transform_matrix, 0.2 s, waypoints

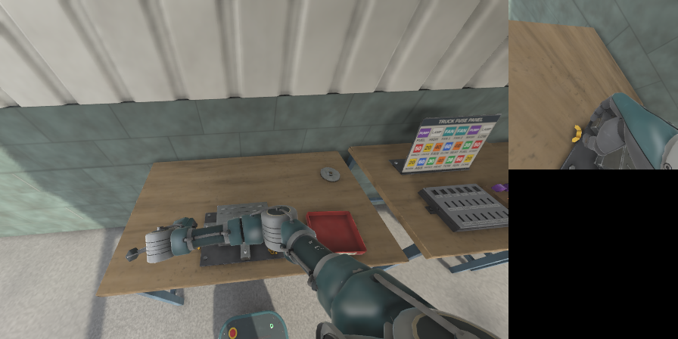R 421 205 903, -3 -19 -98, 99 16 -6, 15, tips 15 26 125, 15 69 125, 6 43 75, -10 41 66, -22 39 59. Base. Head -8 47. Camera 132 -11 1568, 67 -10 -73, -14 -99 0
matrix: -0.167 0.985 -0.031 0.421 0.970 0.158 -0.186 0.205 -0.179 -0.062 -0.982 0.903; gripper: 0.015; thumb: 0.015 0.026 0.125; index: 0.015 0.069 0.125; middle: 0.006 0.043 0.075; ring: -0.010 0.041 0.066; little: -0.022 0.039 0.059
base: 0.000 0.000 0.000
head: -0.141 0.819

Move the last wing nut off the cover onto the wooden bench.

matrix: -0.331 0.943 -0.027 0.421 0.927 0.320 -0.197 0.202 -0.177 -0.090 -0.980 0.899; gripper: 0.017; thumb: 0.015 0.025 0.125; index: 0.015 0.070 0.125; middle: 0.006 0.043 0.074; little: -0.021 0.039 0.059
